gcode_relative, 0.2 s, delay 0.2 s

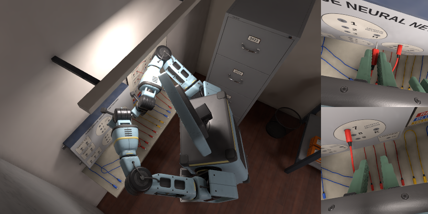R 465 -187 284, 44 -23 -87, -51 -86 -3, 22. L 562 -95 331, 40 -31 -86, -50 -86 7, 11. Base. Camera 290 449 1346, 1 -54 -84, -100 -3 1

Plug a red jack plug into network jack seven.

T2 G91 G1 X4.4 Y-3.4 Z-14.4 A0.2 B0.3 C-0.2 S0.0
